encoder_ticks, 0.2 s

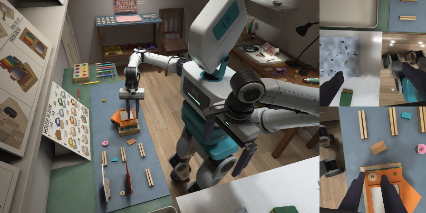R joints 83 61 -74 125 -87 90 -2, 386 -209 138, 8 16 -98, 91 -43 1, 35. L joints 12 136 20 106 -36 102 -154, 287 334 403, 0 0 -100, 0 -100 0, 128. Torso joints 381. Base. Camera 634 570 912, -36 -67 -65, -89 45 3
2993,2747,1204,3471,1054,3069,2031,35,2181,3592,2280,3256,1642,3213,301,128,381,0,0,2048

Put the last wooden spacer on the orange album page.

2996,2746,1207,3469,1060,3074,2031,35,2181,3592,2280,3256,1642,3214,301,128,381,0,0,2048
